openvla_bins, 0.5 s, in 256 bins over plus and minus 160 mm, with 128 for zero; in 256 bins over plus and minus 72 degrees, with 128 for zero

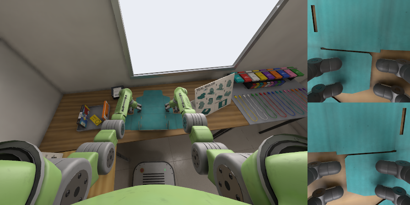R 162 73 962, -15 57 81, -99 -6 -14, 41, tips 18 -29 130, 18 29 130, -18 29 131, -18 -29 130. L -169 80 957, 15 56 81, -99 11 11, 41, tips 18 28 130, 18 -29 131, -18 -29 131, -18 28 130. Base. Camera 832, 0 -57 -82

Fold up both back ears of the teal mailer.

119 127 126 128 128 128 83 128 128 128 128 128 128 128 128 128 128 128 128 138 126 127 128 128 128 84 128 128 128 128 128 128 128 128 128 128 128 128 128 128 128
